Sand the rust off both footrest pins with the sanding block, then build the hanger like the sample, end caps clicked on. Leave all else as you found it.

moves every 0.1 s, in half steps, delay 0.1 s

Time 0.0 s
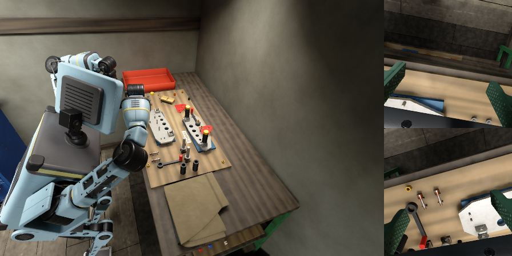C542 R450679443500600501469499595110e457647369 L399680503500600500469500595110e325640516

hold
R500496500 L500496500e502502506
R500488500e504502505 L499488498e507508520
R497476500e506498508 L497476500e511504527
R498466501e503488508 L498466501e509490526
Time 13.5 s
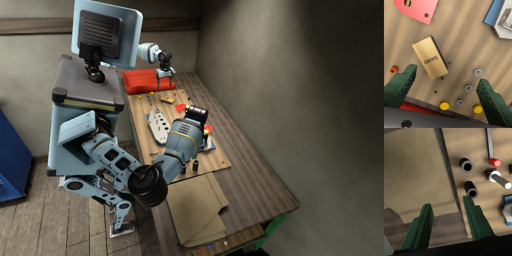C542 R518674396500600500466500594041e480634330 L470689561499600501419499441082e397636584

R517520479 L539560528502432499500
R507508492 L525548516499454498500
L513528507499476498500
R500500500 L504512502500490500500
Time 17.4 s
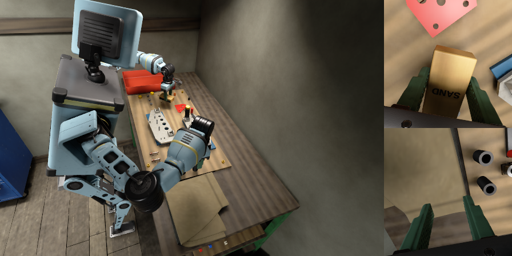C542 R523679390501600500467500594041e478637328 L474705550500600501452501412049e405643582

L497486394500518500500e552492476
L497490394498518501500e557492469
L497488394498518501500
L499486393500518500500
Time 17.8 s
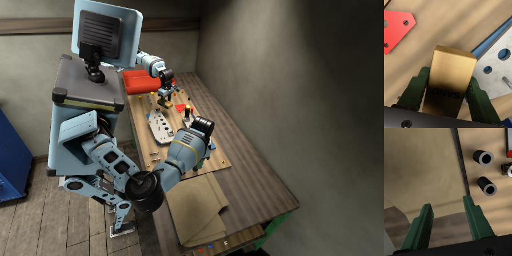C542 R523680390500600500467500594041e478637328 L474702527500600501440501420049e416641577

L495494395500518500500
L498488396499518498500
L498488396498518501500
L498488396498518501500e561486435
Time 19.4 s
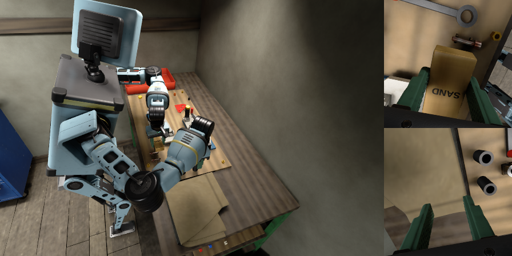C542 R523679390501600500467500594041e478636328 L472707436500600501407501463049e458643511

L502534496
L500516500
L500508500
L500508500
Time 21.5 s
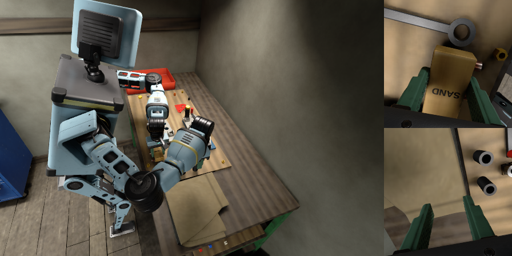C542 R522680390501600500467500594041e478636328 L472718433501600501406501465049e458650507

L498510507
L504510492
L508510481
L508510481
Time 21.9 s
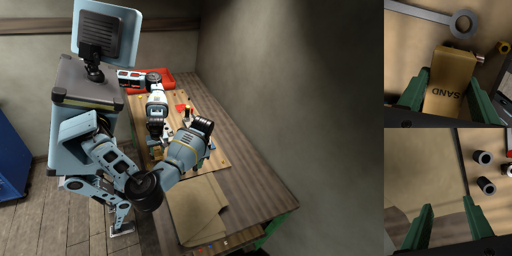C542 R522679390501600500467500594041e478636328 L471718435501600501406501465049e458650509

L501510494
L496510511
L493510520498500501500
L491510522e499498521
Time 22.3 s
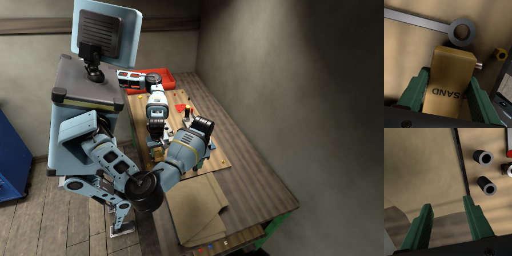C542 R523679390501600500467500594041e478636328 L472718433501600501406501465049e458650507

L498510507
L503510490
L507510480
L507510480
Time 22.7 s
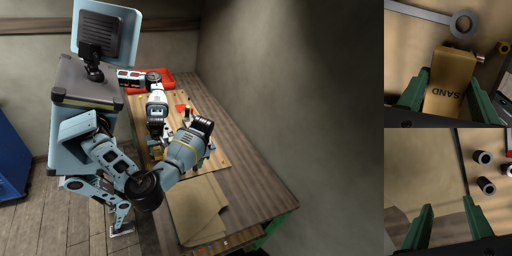C542 R522679391501600500467500594041e478636328 L471718435501600500406501465049e458649509

L501510494
L496510511
L493510520
L493510520
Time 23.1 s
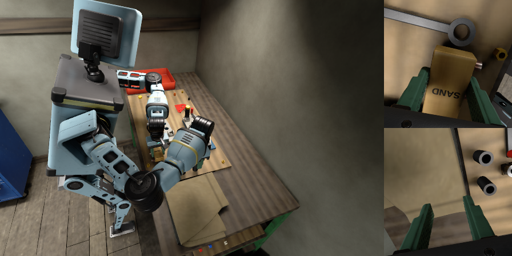C542 R523679390501600500467500594041e478636328 L472718433501600500406501465049e458649508

L498510507
L503510490
L507510482
L507510480
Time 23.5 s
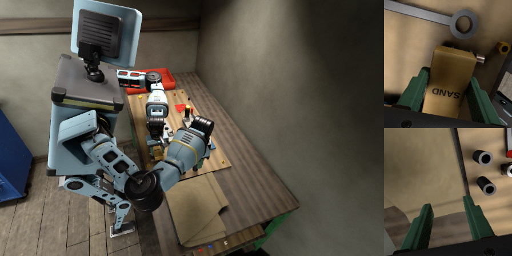C542 R522679390501600500467500594041e478636328 L471718435501600500406501465049e458649509

L502510493
L496510511
L491510522
L491510522
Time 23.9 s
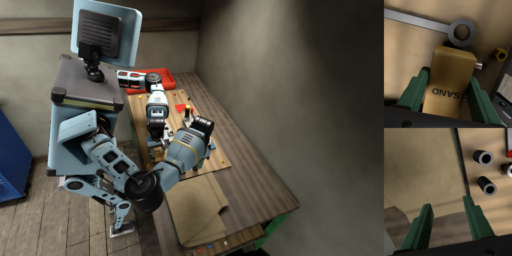C542 R522679390501600500467500594041e478636328 L472718433501600500406501465049e458649508

L498510507
L504510489
L507510480
L507510480
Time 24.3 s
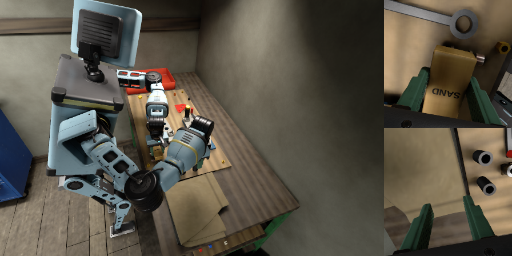C542 R522679391501600500467500594041e478636328 L472718434501600500406501465049e458649509

L502510496
L496510511
L491510522
L491510522500500500500
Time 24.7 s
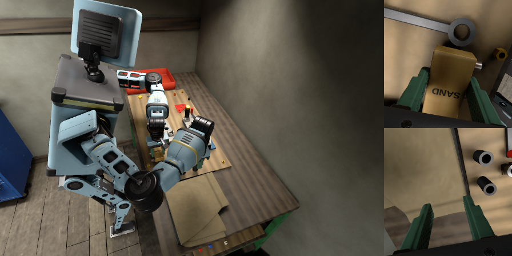C542 R522679390501600500467500594041e478636328 L472718432501600500406501465049e458650508

L498510507
L504510489
L508510481
L508510481
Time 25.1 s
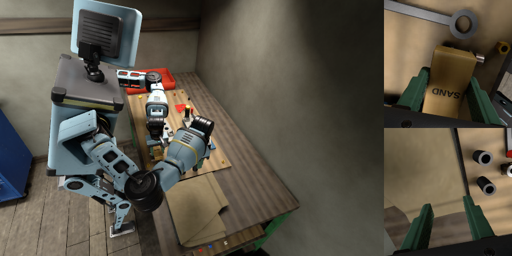C542 R522679391501600500467500594041e478636328 L471718434501600500406501465049e458649509

L501510494
L496510511
L491510522
L491510522
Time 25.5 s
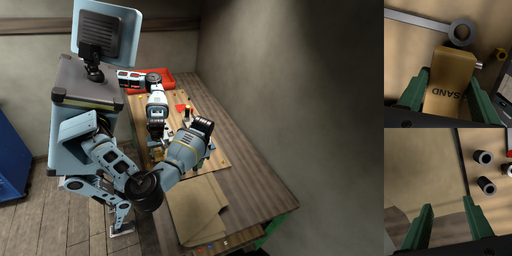C542 R522679390501600500467500594041e478636328 L472718432501600500406501465049e458650508

L498510507
L504510489
L507510480
L507510480
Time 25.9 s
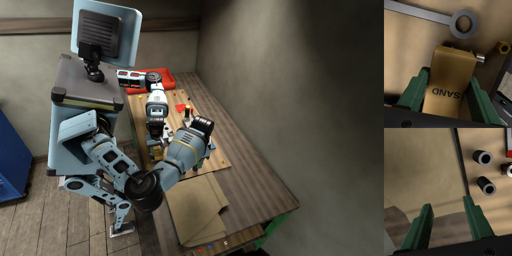C542 R522679391501600500467500594041e478636328 L472718434501600500406501465049e458650509

L502510496
L496510511
L493510520
L493510520
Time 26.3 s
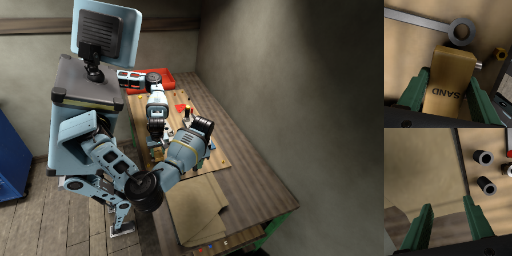C542 R522679390501600500467500594041e478636328 L472718433501600500406501465049e458650508

L498510507
L504510492
L507510482
L508510481
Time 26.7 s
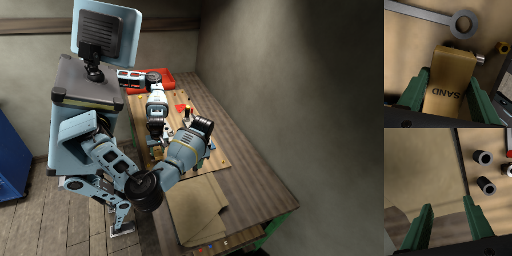C542 R522679391501600500467500594041e478636328 L472718434501600500406501465049e458650509

L502510493
L496510511
L490510520
L491510522
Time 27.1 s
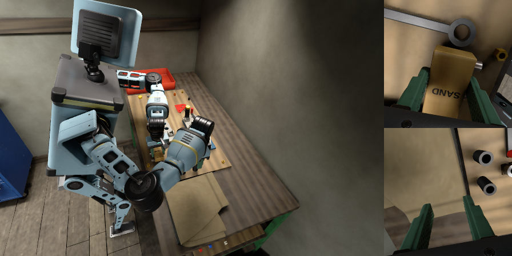C542 R523679390501600500467500594041e478636328 L472718433501600500406501465049e458650508

L498510507
L504510489
L508510481
L508510481
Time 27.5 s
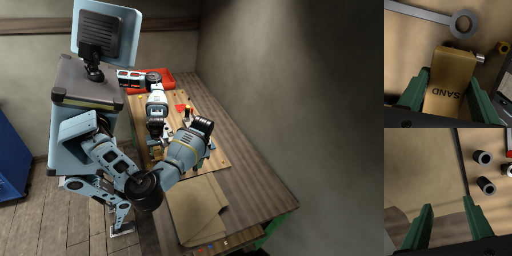C542 R522679391501600500467500594041e478636328 L471718435501600500406501465049e458650509

L501510494
L496510511
L490510520
L491510522
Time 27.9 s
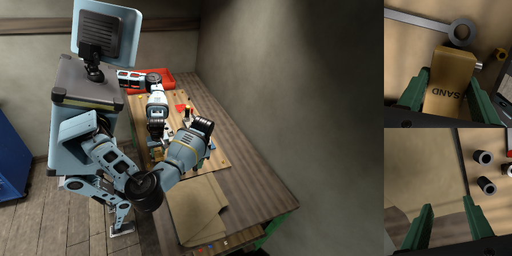C542 R522679390501600500467500594041e478636328 L472718432501600500406501465049e458650508

L498510507
L506510491
L508510481
L507510480
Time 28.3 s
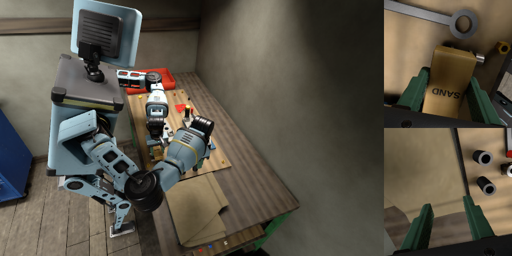C542 R522679391501600500467500594041e478636328 L472718434501600500406501465049e458650509

L501510494
L497510510
L496510511
L498510507
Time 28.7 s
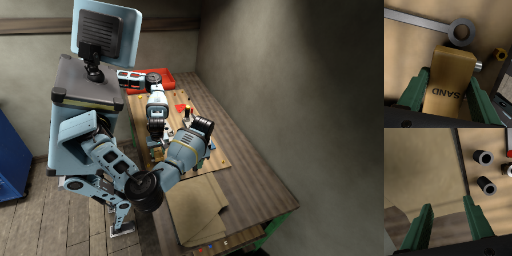C542 R522679390501600500467500594041e478636328 L472718433501600500406501465049e458650508

hold
hold
hold
L495510514501500502500
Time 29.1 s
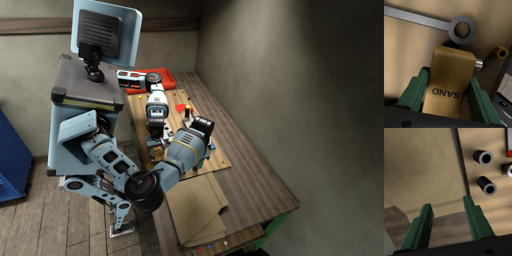C542 R522679390501600500467500594041e478636328 L472718433501600500406501465049e458650508

L492510519504500502500
L498510507
L504510492
L507510482
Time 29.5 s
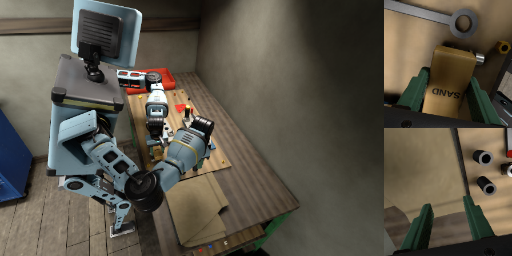C542 R522679390501600500467500594041e478636328 L471718435501600501406501465049e458650509

L508510481
L502510496
L494510512
L491510522
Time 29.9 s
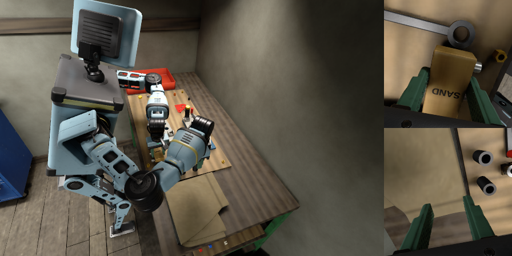C542 R522679390501600500467500594041e478636328 L473718432501600501406501465049e458650506

L491510522
L499510508
L504510492
L507510482
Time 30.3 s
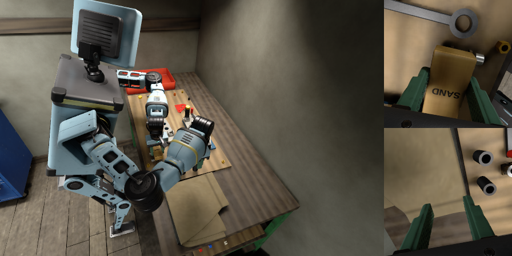C542 R522679390501600500467500594041e478636328 L471718435501600501406501465049e458650509

L507510482
L502510496
L496510511
L491510522
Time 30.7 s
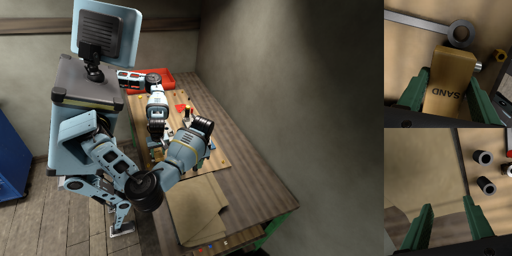C542 R522679390501600500467500594041e478636328 L472718432501600501406501465049e458650506

L491510522
L499510508
L504510492
L508510481
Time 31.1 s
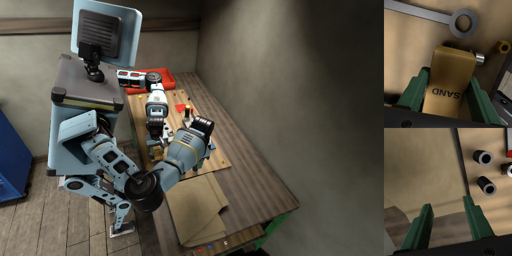C542 R522679390501600500467500594041e478636328 L471718435501600501406501465049e458650509

L508510481
L502510496
L494510512
L491510522
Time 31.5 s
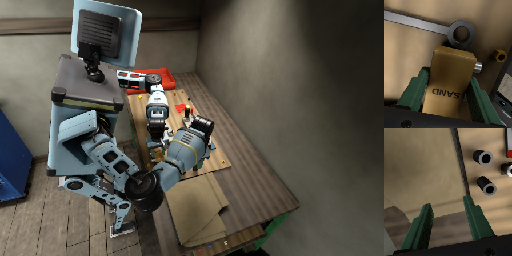C542 R522679390501600500467500594041e478636328 L473718432501600501406501465049e458650506

L491510522
L499510508
L504510492
L507510482
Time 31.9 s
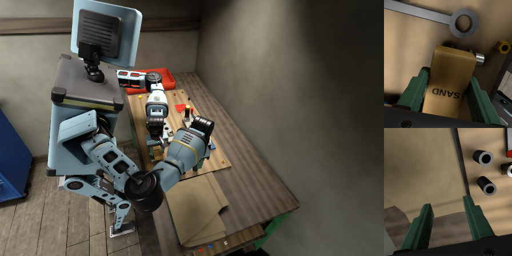C542 R522679390501600500467500594041e478636328 L471718435501600501406501465049e458650509

L507510482
L502510496
L496510511
L491510522
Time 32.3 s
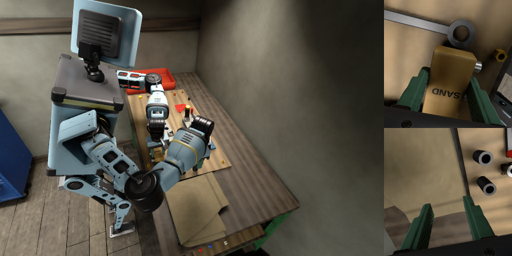C542 R522679390501600500467500594041e478636328 L472718432501600501406501465049e458650506

L491510522
L499510508
L504510492
L508510481
